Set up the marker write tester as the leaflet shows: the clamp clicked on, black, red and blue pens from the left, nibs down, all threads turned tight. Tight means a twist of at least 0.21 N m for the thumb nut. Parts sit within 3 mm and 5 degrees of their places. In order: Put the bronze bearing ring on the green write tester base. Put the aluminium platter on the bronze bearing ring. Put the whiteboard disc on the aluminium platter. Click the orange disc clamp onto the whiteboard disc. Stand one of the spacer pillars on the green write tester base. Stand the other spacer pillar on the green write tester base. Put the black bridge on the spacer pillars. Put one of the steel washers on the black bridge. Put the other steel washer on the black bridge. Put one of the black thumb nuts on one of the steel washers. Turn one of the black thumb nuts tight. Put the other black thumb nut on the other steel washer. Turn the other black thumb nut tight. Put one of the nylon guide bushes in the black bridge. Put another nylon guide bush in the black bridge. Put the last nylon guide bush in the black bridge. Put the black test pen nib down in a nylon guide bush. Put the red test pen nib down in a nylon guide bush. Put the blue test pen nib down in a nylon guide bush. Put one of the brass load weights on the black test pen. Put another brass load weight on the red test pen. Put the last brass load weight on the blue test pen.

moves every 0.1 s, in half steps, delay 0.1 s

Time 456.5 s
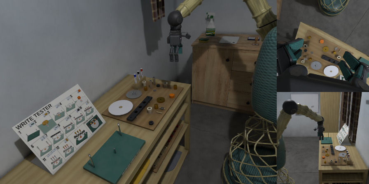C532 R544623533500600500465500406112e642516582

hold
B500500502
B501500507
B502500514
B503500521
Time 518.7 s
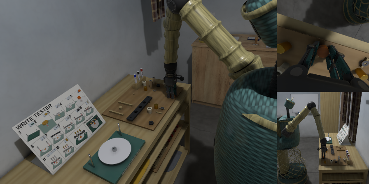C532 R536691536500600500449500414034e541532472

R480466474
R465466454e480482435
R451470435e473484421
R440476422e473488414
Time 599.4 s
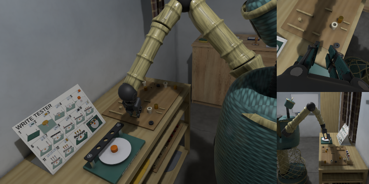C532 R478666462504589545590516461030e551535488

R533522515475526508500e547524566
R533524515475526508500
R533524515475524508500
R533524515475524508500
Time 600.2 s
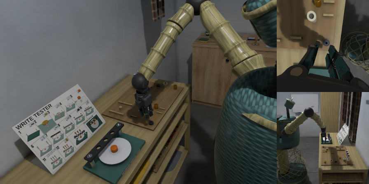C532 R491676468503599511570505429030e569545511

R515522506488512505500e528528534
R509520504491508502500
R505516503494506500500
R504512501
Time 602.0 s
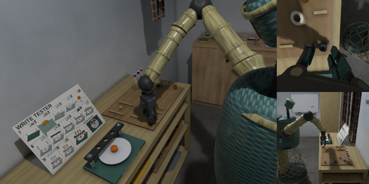C532 R495685470500600500562500421044e574552519

R502534501
R500526500
R500516500
R501508498
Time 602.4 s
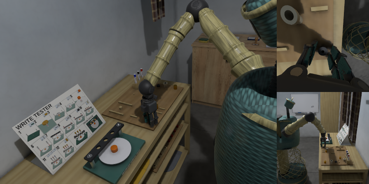C532 R495692470500600500562500421044e571555520

hold
hold
hold
R500500500500500500460
R500500500500500500460
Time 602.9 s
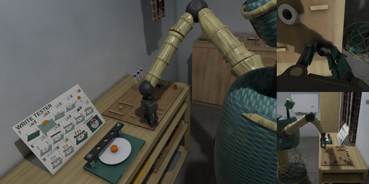C532 R495693470500600500562500421044e570555519

R500500500500502500460
R498498499500500500470
hold
hold
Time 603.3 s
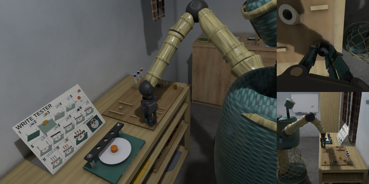C532 R495692470500600500562500421027e570555519

R501498498
R501490498
R499478498
R493464494500494500500
R485456486500486500500e511490497
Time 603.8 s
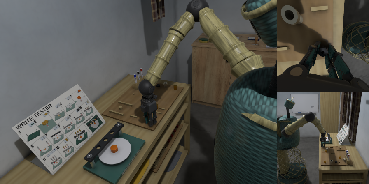C532 R495689469500600500562500422027e572553519

R474458474500478500500e497494495
R465462466500470500500e482496489
R459466460500464500500e473498487
R457470458500462500500e468502487
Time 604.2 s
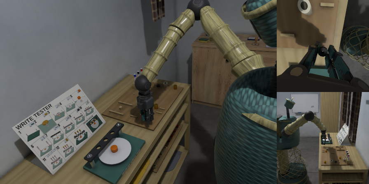C532 R489680464500600500576500435027e569552517

R459474460500464500500e466506487
R458476462500464500500
R459478460498464499500
R461480461498464501500
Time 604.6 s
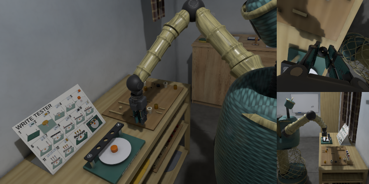C532 R480675455500600500591500458027e561553513

R462482463499462502500
R462482465500462500500e468512489
R462482463500464500500e466516489
R462484465500464500500e468514489
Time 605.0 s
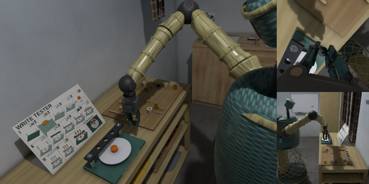C532 R471671447501600500599499486027e554556510

R464484466499462502500
R464486464499462502500
R464486464500464500500
R464486466500464500500
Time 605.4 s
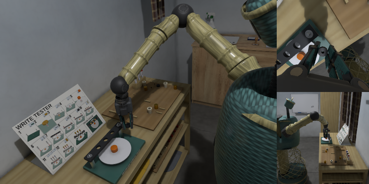C532 R464668440500600500599500510027e548557508

R464486466500464500500e466518487
R464488466500464500500e466520487
R464488466499464502500e467516483
R462488463499462502500e466516481
